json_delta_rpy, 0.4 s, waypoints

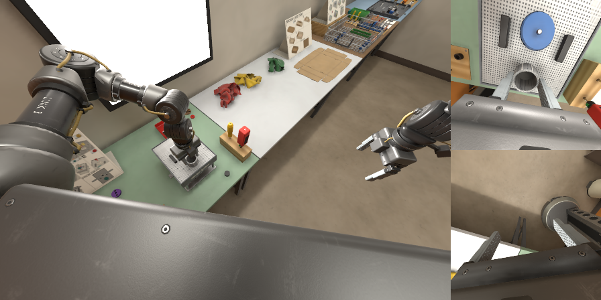R 419 -440 1127, 0 0 -100, -100 6 0, 110. L 409 209 1000, 0 0 -100, 80 -60 0, 51. Base. Camera 117 9 1595, 51 8 -86, 15 -99 0

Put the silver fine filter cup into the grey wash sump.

{"right": {"position": {"x": 0.0, "y": 0.4, "z": 0.2}}, "left": {"position": {"x": 0.0, "y": 0.5, "z": -26.5}, "rotation": {"roll": -0.1, "pitch": -0.1, "yaw": 0.0}, "grip": 0.37}}
